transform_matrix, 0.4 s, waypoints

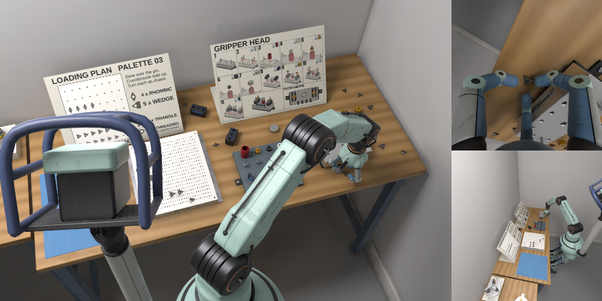R 252 -542 13, 0 -1 -100, 100 0 0, 30, tips 0 -23 133, 20 11 132, -20 11 132. Base. Camera -429 115 1409, 53 -17 -83, -31 -95 -1
matrix: 0.003 1.000 0.004 0.252 1.000 -0.003 -0.005 -0.542 -0.005 0.004 -1.000 0.013; gripper: 0.030; thumb: 0.000 -0.023 0.133; index: 0.020 0.011 0.132; middle: -0.020 0.011 0.132
base: 0.000 0.000 0.000

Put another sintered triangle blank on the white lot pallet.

matrix: 0.003 1.000 0.004 0.253 1.000 -0.003 -0.005 -0.541 -0.005 0.004 -1.000 -0.003; index: 0.020 0.011 0.133
